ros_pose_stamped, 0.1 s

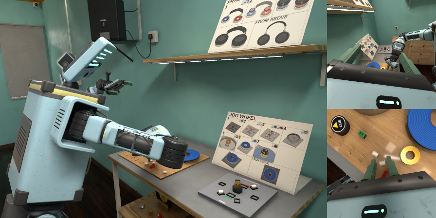R 431 -116 41, 35 41 -84, 76 -65 0, 30. L 409 103 418, 19 -98 -7, -92 -15 -36, 110. Base. Camera -220 -1069 538, 60 78 -19, 78 -62 -5
right_pose: {position: {x: 0.4308, y: -0.1158, z: 0.0407}, orientation: {x: -0.873, y: -0.400, z: -0.254, w: 0.117}}
right_gripper: {position: 0.0297}
left_pose: {position: {x: 0.4085, y: 0.1034, z: 0.4184}, orientation: {x: 0.468, y: -0.561, z: 0.597, w: 0.332}}
left_gripper: {position: 0.1100}
base: {forward: 0.0000, left: 0.0000, turn_left: 0.000}

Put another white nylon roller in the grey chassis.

right_pose: {position: {x: 0.4308, y: -0.1158, z: 0.0327}, orientation: {x: -0.873, y: -0.400, z: -0.255, w: 0.117}}
left_pose: {position: {x: 0.4085, y: 0.1035, z: 0.4184}, orientation: {x: 0.468, y: -0.561, z: 0.597, w: 0.332}}
base: {forward: 0.0000, left: -0.0001, turn_left: 0.000}
